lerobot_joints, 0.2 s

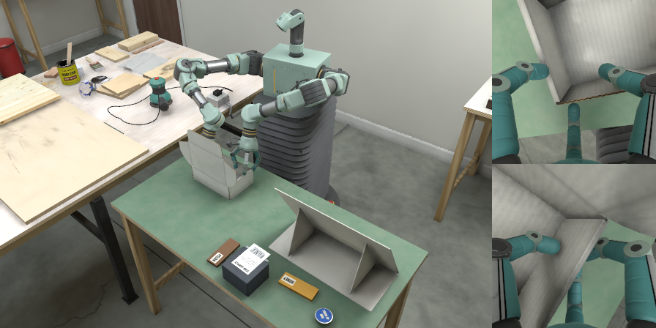R joints 104 33 -123 109 -142 73 -19, 583 -191 35, 51 -9 -86, -7 -100 6, 17, tips 0 -27 131, 11 7 128, -7 6 129. L joints 112 9 -122 104 -117 71 -13, 529 19 73, 37 3 -93, 2 -100 -2, 67, tips 0 42 144, 36 -21 143, -36 -21 144. Torso joints 280. Base. Camera 1721 837 1236, -65 -44 -62, -53 85 -4
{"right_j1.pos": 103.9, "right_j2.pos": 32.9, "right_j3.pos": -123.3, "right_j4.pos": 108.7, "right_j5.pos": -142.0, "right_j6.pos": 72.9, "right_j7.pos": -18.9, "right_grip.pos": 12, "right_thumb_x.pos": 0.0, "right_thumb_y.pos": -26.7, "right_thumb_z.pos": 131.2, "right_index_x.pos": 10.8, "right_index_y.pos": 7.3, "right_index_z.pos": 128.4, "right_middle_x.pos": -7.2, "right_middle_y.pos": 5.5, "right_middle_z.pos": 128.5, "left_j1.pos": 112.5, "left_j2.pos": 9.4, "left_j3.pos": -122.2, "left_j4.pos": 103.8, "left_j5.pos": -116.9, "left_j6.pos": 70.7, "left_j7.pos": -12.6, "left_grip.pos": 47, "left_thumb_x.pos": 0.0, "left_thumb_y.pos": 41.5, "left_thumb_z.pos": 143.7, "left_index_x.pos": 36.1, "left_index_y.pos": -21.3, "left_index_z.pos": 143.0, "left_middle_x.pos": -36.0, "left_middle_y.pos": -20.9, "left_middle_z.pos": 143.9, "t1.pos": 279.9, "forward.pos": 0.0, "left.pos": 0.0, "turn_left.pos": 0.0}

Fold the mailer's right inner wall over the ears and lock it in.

{"right_j1.pos": 102.0, "right_j2.pos": 33.0, "right_j3.pos": -121.4, "right_j4.pos": 108.6, "right_j5.pos": -145.5, "right_j6.pos": 75.2, "right_j7.pos": -10.9, "right_grip.pos": 14, "right_thumb_x.pos": 0.0, "right_thumb_y.pos": -28.2, "right_thumb_z.pos": 131.8, "right_index_x.pos": 13.4, "right_index_y.pos": 7.9, "right_index_z.pos": 130.9, "right_middle_x.pos": -10.3, "right_middle_y.pos": 5.2, "right_middle_z.pos": 130.6, "left_j1.pos": 110.1, "left_j2.pos": 10.0, "left_j3.pos": -122.1, "left_j4.pos": 102.2, "left_j5.pos": -114.6, "left_j6.pos": 69.3, "left_j7.pos": -15.0, "left_grip.pos": 37, "left_thumb_x.pos": 0.0, "left_thumb_y.pos": 42.1, "left_thumb_z.pos": 144.1, "left_index_x.pos": 19.1, "left_index_y.pos": -13.5, "left_index_z.pos": 142.5, "left_middle_x.pos": -36.3, "left_middle_y.pos": -21.1, "left_middle_z.pos": 144.3, "t1.pos": 279.4, "forward.pos": 0.1, "left.pos": 0.1, "turn_left.pos": 0.0}
